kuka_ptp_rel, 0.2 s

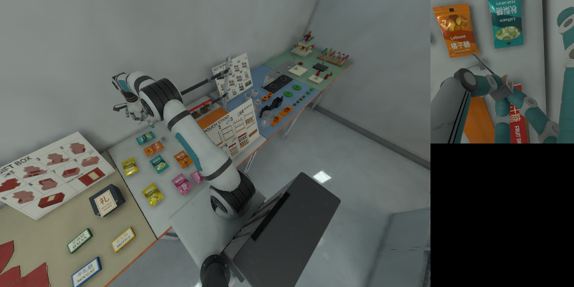R joints -3 51 61 -1 63 69, 775 30 221, 9 -1 -100, 40 -91 5, 11, tips 0 -14 146, 90 -29 145, 7 11 146, -7 11 146, -97 -32 142. Torso joints 708. Base. Camera -3 138 863, 42 -39 -82, -68 -73 0

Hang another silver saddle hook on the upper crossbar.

PTP_REL {A1 2.37, A2 -2.14, A3 -0.52, A4 -0.50, A5 2.76, A6 -18.73}
GRIP(0.0)
